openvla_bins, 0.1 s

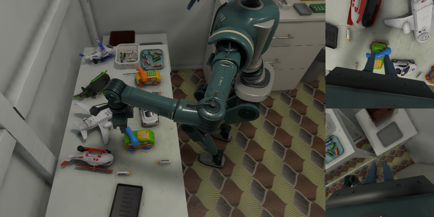R 161 -610 1353, -43 49 76, 23 -76 61, 18. L -151 72 881, -1 61 79, -6 -79 61, 25. Base. Camera 1614, 0 -62 -79

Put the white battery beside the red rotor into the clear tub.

128 128 128 128 128 128 44 130 145 116 128 128 128 58 128 128 128
